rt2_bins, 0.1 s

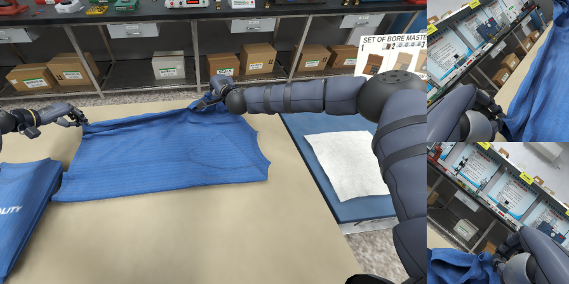R 739 -85 123, 56 9 -82, 81 13 57, 0, tips 16 51 119, 19 62 126, 4 57 125, -12 52 122, -28 55 109. L 703 422 56, 31 -21 -93, -76 53 -37, 0, tips 14 -49 121, 21 -58 126, 4 -49 123, -12 -48 121, -28 -50 109. Base. Head -7 49. Camera 128 -9 544, 66 -8 -75, -12 -99 0

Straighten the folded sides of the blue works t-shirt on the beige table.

0 120 128 127 127 133 129 255 128 128 128 128 128 128 128 128 128 128 128 128 128 128 128 126 128 129 130 130 122 255 128 128 128 128 128 128 128 128 128 128 128 128 128 128 128 128 128 128 128 128
